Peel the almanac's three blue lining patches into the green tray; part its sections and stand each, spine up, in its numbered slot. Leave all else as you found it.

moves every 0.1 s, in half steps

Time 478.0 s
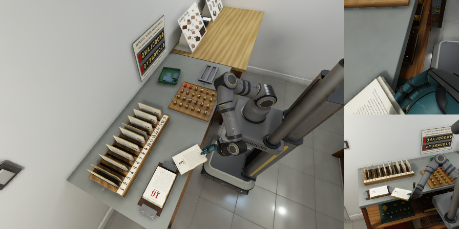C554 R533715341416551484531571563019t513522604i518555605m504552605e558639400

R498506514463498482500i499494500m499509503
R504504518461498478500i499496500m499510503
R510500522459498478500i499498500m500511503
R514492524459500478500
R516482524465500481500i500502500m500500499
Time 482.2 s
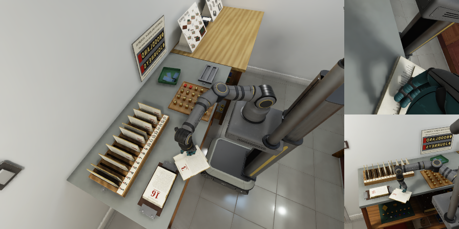C554 R509713340458590495590543511022t513522604i517556605m503557605e553654398

R552464442503530543500e513450499
R570466423505538557500e517442481
R577474411506540564500
R581484404506540564500
R577490404502540561500
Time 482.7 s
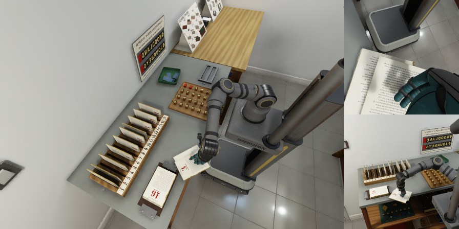C554 R520707325429570512570572495022t513522604i517556605m503557605e556644393

R566496414502534552500
R550498432501526539500
R531500457500516524500
hold
hold
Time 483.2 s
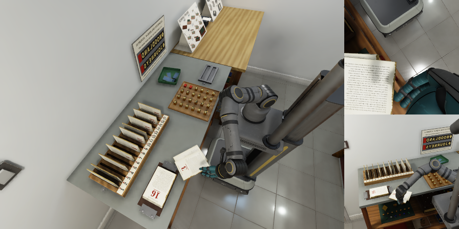C554 R529706313417549526547587486022t513522604i517556605m503557605e561641377

hold
hold
R499510498501490502500
R501522493501482502500
R501532488501474502500
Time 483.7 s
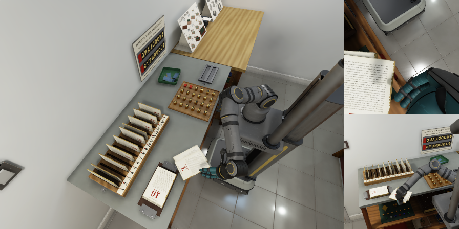C554 R529708311415548522546588488022t513522604i517556605m503557605e561641377

R501538488499472503500
R501548493499478503500
R498554501
R492546515
R486532531
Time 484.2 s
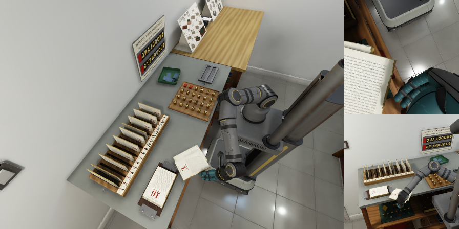C554 R529717311412547512546588494022t513522604i517556605m503557605e560644377

R482514542e487502533
R481504544t500503500i500499500m500497500
R487496533t500505500i500497500m500495500
R491492518
Rt500504500i500497500m500495500
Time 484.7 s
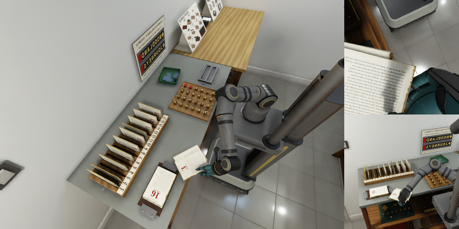C554 R526718317412547512546588493014t513526604i517554605m503553605e558644383

Rt500504500i500497500m500495500
Rt500504500i500497500m500495500
Rt500504500i500496500m500495500
Rt500504500m500494500
Rt500504500i500496500m500499500
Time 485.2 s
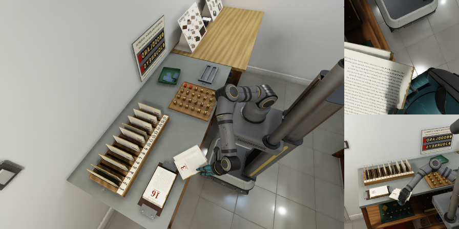C554 R526717317412547512546588493005t513531605i517549605m503547606e558644383

R499488503497504499500t500499500i500496500
R495470504490510498500t500502499i500501500m501497499
R490450507479518499500t500507497i500498499m501495498
R481432511466528498500t501513496i500496498m501494498
R471424514458536500500t501515495i500493497m500494497
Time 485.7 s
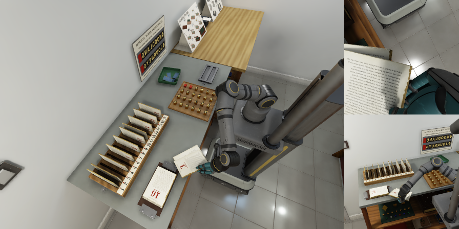C554 R524710318414549515546586478001t513533604i518548605m504545606e558641387

R464422517454540497500t501513495
R458426520453542498500i500493497
R455430521453542498500t501511496
R455434521453542498500
R453438522453542498500e506490555
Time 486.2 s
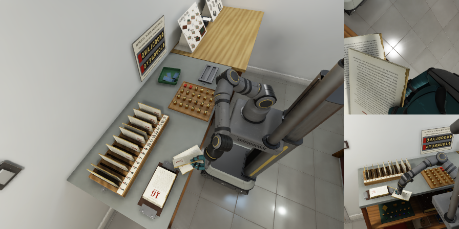C554 R516696321421557522535572440000t514533604i518547604m503544605e560635399

R453440522453542498500e505494553
R452442525453542498500
R450442526453542498500
R450444526453542498500
R451448523457538498500t500513495i499494498m500496499
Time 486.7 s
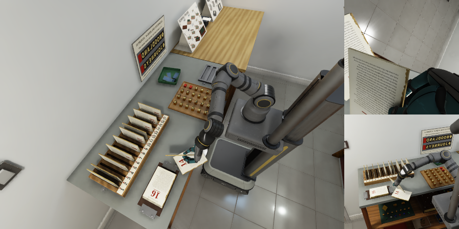C554 R507685326429566524514547413000t514533604i518547604m503544605e561634409

R459456521462534498500
R468464517469526499500
R477474513478520499500
R485484509487512500500
R492490506
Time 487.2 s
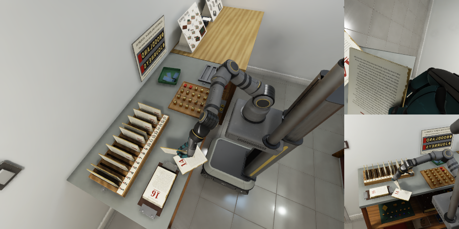C554 R501680328433571523500531405000t514533604i517547604m503544605e563633413

R497496504496502502500
hold
R501498502
hold
hold
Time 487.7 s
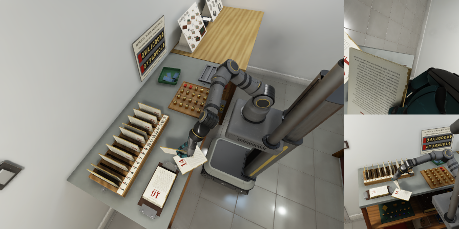C554 R501679328433570523499530405000t514533604i517547604m503544605e563633414

Rt499512495m501496498 B501506500
B502517500
B503530500
B504542500
B505551500
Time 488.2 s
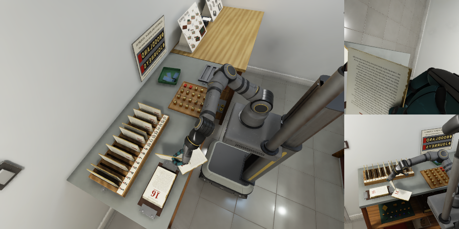C554 R494679317433570522499530404000t513533604i517547604m504544605e557633405

B506559501
B506565501
B507569500
B507569500
B507567500
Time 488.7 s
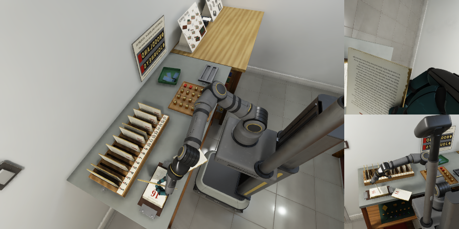C554 R476679288433570522499530405000t513533604i517547604m504544605e540633376

B506563500
B506557500
B505548501
B504537501
B502525500
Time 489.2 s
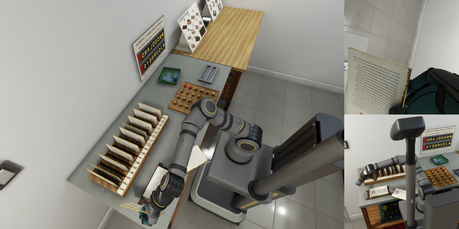C554 R464679266433570522499530405000t513533604i517547604m504544605e526633353

B501513500
hold
hold
hold
hold
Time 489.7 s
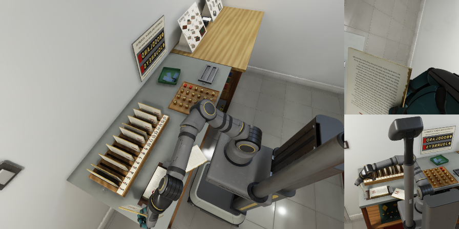C554 R463679264433570522499530405000t513533604i517547604m504544605e525633350

hold
hold
hold
R488498521493506499500
R478498543484514499500
R470496578471526498500
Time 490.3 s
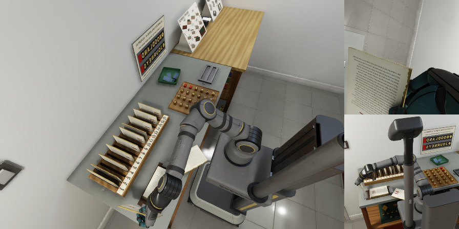C554 R462679266434571522497527404000t513533604i517547604m504544605e525633352

R475494602462534500500
R491494599466532498500
R508494584473524499500
R521494565481518498500
R528496555486514498500e520538568
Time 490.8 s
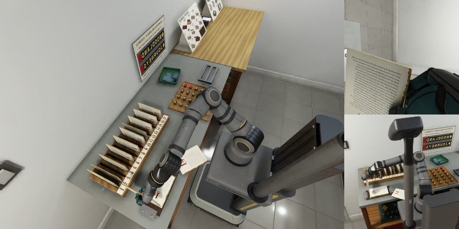C554 R460679283438576519479507402000t513533604i517547604m504544606e533631367

R512492558486512498500t499512496m500495497e498592576
R475492569488510499500e487606568
R432490580491508500500e490584544
R400496580496506500500
R383502572
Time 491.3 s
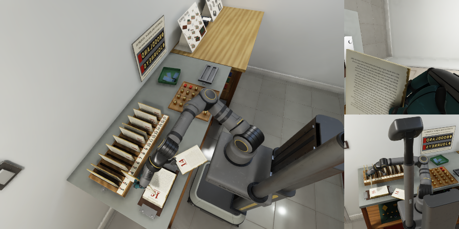C554 R454677297440578517472500404000t513533604i517547604m503544605e533646378

R376506565498502501500
R374506561
R374506561
R379506558
R394508552
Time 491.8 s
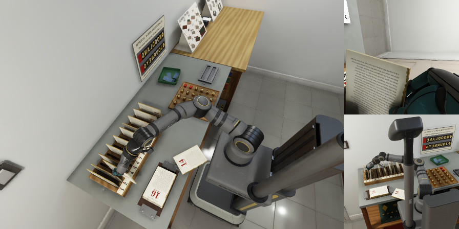C554 R429679309440578517472499404000t513533604i517547604m503544605e525654372

R414506542
R437504531
R458502519
R478500510
hold
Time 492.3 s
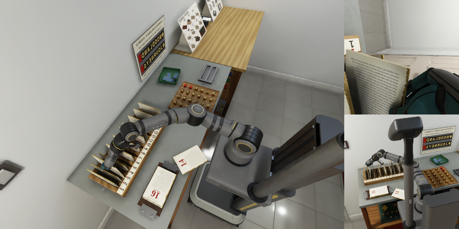C554 R416680315440578517472499404000t513533604i517547604m503544605e520657364

hold
hold
R500498504509492505500
R497500508514486507500
R497506508514486507500
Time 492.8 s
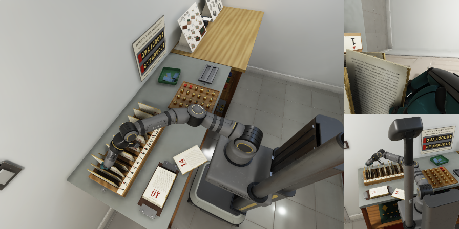C554 R416680316438577518474502403000t513533604i517547604m503544605e520657363

R496512506
R494522507
R490530507
R490532507503500505500
R492528506504500509500
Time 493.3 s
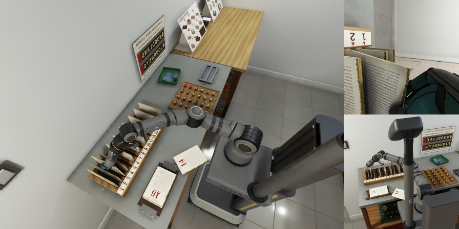C554 R414685317436575518478505403000t513533604i517547604m503544605e519659363

R501528502506500513500
R509532500507500515500
R517540494508500516500
R523544492508500516500
R519534493506498513500
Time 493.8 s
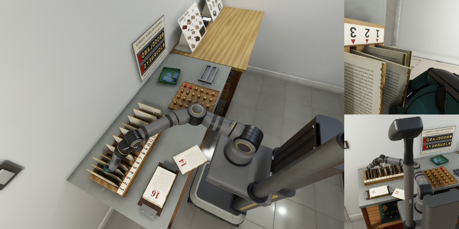C554 R415692316429567522477508403000t513533604i517547604m503544605e522661368

hold
hold
R502500499500500500500
hold
hold
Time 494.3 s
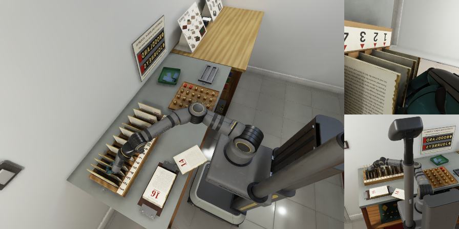C554 R416694316427564522478508403000t513533604i517547604m503544605e522662370

hold
R503498501t499506498i500497499m500497499
Rt501500500i500499500m500499500
R504496500t500499500i500501500m500501500
R504494500t500499500i500502500m500502500
R508484498t499498500i500503500m500503500
R512474497t500501500i500499500m500500499
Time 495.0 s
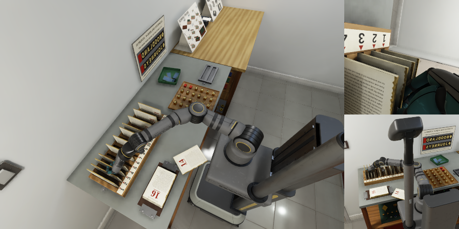C554 R417693315427564523478508403005t513531605i518549605m503547605e523661370

R526466490505496497500t500495500i500505500m500506500
R542464481512492497500t500492500i500508501m500510500
R569464463523486492500
R594466445534478488500i500503501e511450499
R613472434542474485500
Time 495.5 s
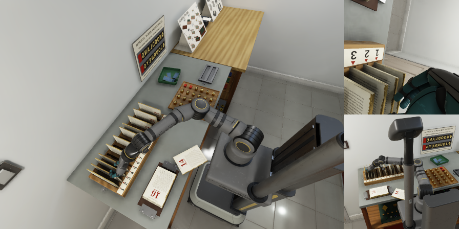C554 R426687310428565524484519403021t513523605i518557606m503556605e525654371

R620478431545472483500
R624484429546472481500
R625488428546470481500
R625490427548470480500i500501500
R625494427549470482500m501500500e494454445
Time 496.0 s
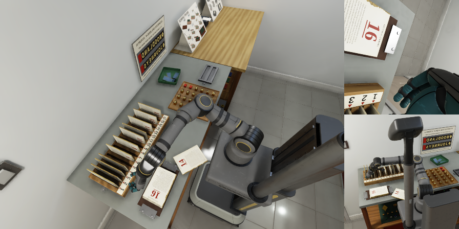C554 R450683296430564530507549413021t513523605i518556606m503557605e526642366

R625496427549470482500e490460436
R625498427547470483500e489466430
R625496428546470481500e490468421
R625498428546470481500e490470412
R625498428548470480500e492476402
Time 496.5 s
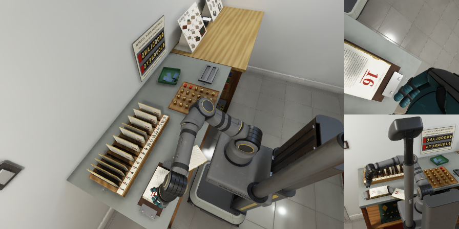C554 R475683281430562537530572437022t513522605i518557606m504557605e524635352

R621500428547470483500e493482395
R607500437542474485500
R590500447535478486500
R568500462526484490500
R548500475518488492500
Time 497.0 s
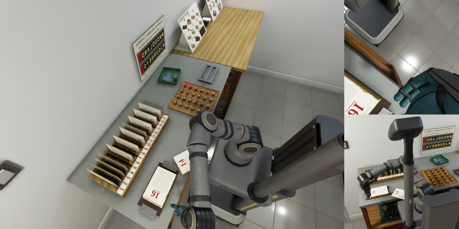C554 R496683269430558541547581466022t513522605i518557606m504557605e524632334

R529500486
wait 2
R501500502500500500500
hold
R499498503
R499498503
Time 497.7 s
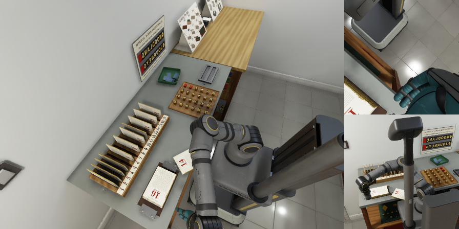C554 R500683267429557542549582471022t513522605i518557606m504557605e524632330

B500497500
B500488500
B500475500
B499461499
B499449499
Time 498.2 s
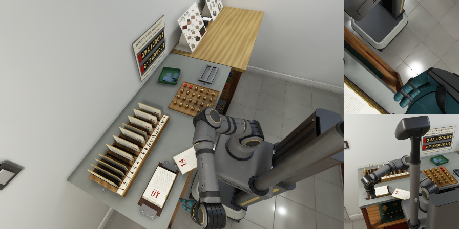C554 R504683277430557542549582471022t513522605i518557606m504557605e528632339

B499441499
B499436499
B499434499
B499434499
B499438499
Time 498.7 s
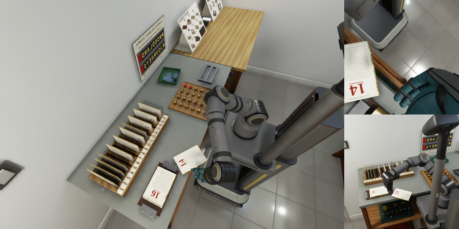C554 R518683307430557542549582470022t513522605i518557606m504557605e542632368

B499445499
B499454500
B500466500
B500480500
hold
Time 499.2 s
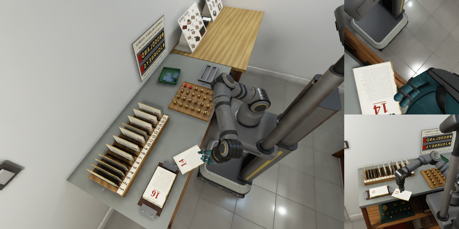C554 R527683324430558542549582470022t513522605i518557606m504557605e551632387

hold
hold
hold
hold
R496504511497494495500
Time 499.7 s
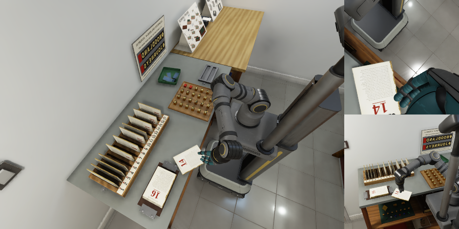C554 R526683323430557542549582470022t513522605i518557606m504557605e551632387

R490510516498486490500
R486514522497480484500
R483516526496478482500
R478524533495476480500
R471532542494474478500
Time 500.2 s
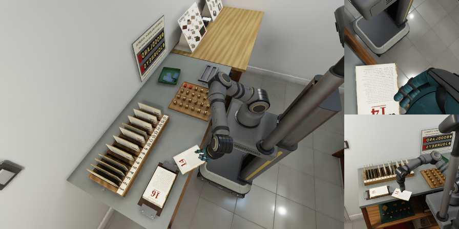C554 R523687327432566531562575476022t513522605i518557606m504557605e549635393

R466538549495472476500
R465542552495470476500
R464542550495470476500
R464544550496472478500
R464544550496474478500
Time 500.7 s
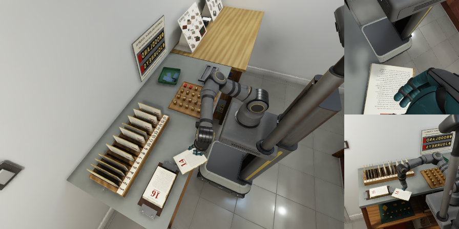C554 R516696336439578515577563488022t513522605i518557606m504557605e547641403

R464546550497474479500e490548540
R464546550495474480500e491544533
R463548548495474480500e492546530
R465548548495474480500
R464548546497476479500
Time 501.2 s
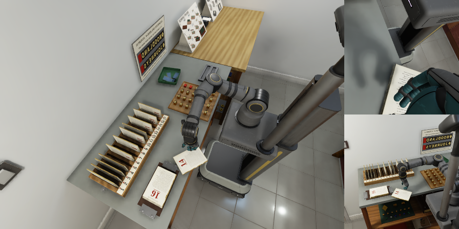C554 R509706345449586503586551501022t513522605i518557606m504557605e545650410

R469548541497476479500
R471548538496478482500
R480542527496482486500
R489530514498488490500
R501518497
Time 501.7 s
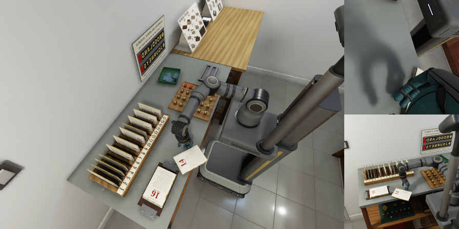C554 R505715351459591495590541511022t513522605i518557606m504557605e544656412

R509508482
R513502476
R514498478
R510498484
hold
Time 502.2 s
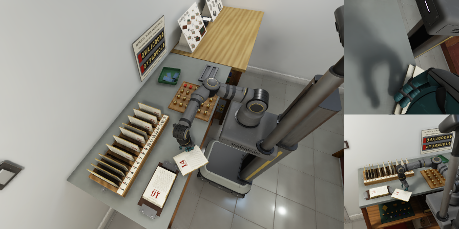C554 R507715347460591495591541512022t513522605i518557606m504557605e543657409

hold
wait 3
R505498496
R507498488
R515498475
R518498467
